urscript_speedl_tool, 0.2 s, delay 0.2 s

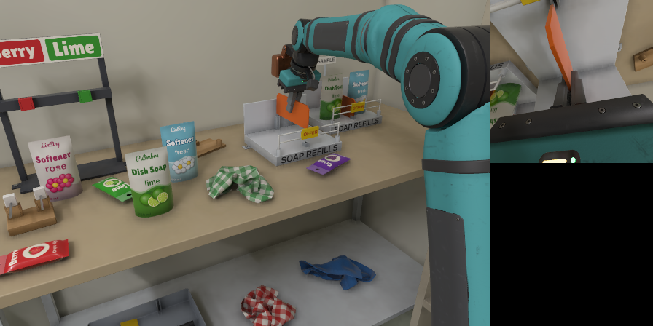R 133 332 1071, -16 94 31, -90 0 -44, 3. Base. Camera 457, -1 43 90, 100 2 0

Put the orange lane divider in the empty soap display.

speedl(in_tool([0.007, -0.007, 0.017, 0.00, 0.00, 0.00]), a=5)
rq_move(254)
set_base([0.000, 0.000, 0.00])
